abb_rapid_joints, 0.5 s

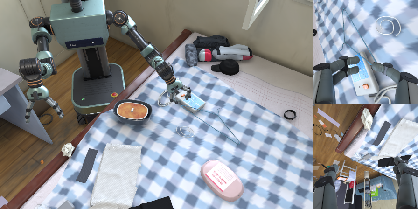R joints 78 -8 61 -6 -109 -86, 737 -169 331, 50 0 -87, 0 100 0, 126, tips 0 -75 146, 12 74 147, -12 74 147. L joints 33 34 93 6 -103 80, 588 532 115, 32 46 -83, 8 -88 -46, 26, tips 0 22 129, 12 -21 131, -12 -21 131. Torso joints 308. Camera 1536 213 1309, -62 10 -78, 18 98 -1
T_ROB_R: MoveAbsJ [77.8,-7.8,60.5,-5.5,-108.6,-85.8], vmax, fine, tool0;
T_ROB_R: g_MoveTo 126.1;
T_ROB_R: Set_thumb [0.0,-74.9,145.6];
T_ROB_R: Set_index [11.5,73.6,146.7];
T_ROB_R: Set_middle [-11.5,73.6,146.7];
T_ROB_L: MoveAbsJ [32.5,33.9,93.2,6.1,-103.1,79.9], vmax, fine, tool0;
T_ROB_L: g_MoveTo 25.6;
T_ROB_L: Set_thumb [0.0,22.0,129.2];
T_ROB_L: Set_index [11.5,-20.5,131.1];
T_ROB_L: Set_middle [-11.5,-20.8,130.6];
Set_torso [308.3];

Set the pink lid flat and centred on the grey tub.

T_ROB_L: MoveAbsJ [20.6,26.9,101.8,-13.3,-96.5,57.7], vmax, fine, tool0;
T_ROB_L: g_MoveTo 25.8;
T_ROB_L: Set_thumb [0.0,22.2,130.0];
T_ROB_L: Set_index [11.5,-20.6,131.0];
T_ROB_L: Set_middle [-11.5,-21.4,130.5];
